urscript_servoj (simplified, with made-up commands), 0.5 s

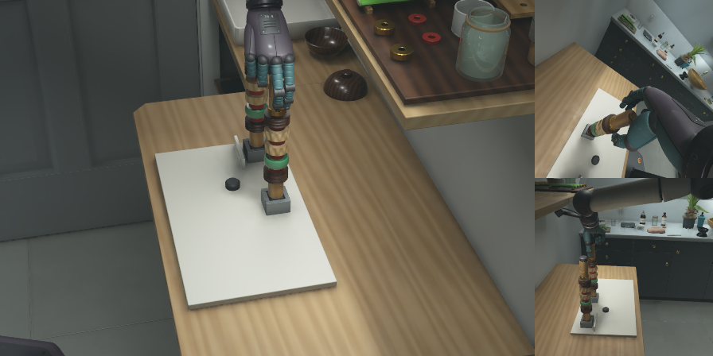R joints -47 57 -47 61 1 72 89, 647 148 263, 0 0 -100, 30 -95 0, 52, tips 15 13 124, 24 80 126, 7 80 125, -10 40 63, -21 38 57. Torso joints 766. Base. Camera 815 -1091 1061, -12 78 -62, 99 15 1
servoj([-0.8272, 0.9894, -0.8260, 1.0729, 0.0160, 1.2564, 1.5528])
rq_move(118)
set_thumb([0.015, 0.013, 0.124])
set_index([0.024, 0.080, 0.126])
set_middle([0.007, 0.080, 0.125])
set_ring([-0.010, 0.040, 0.063])
set_little([-0.021, 0.038, 0.057])
set_torso([0.766])
set_base([0.000, 0.000, 0.0000])

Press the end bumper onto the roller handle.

servoj([-0.9010, 0.8904, -0.8312, 1.2761, -0.0310, 1.0798, 1.4711])
rq_move(117)
set_thumb([0.015, 0.014, 0.124])
set_ring([-0.010, 0.040, 0.065])
set_little([-0.021, 0.039, 0.059])
set_base([0.000, 0.000, 0.0002])
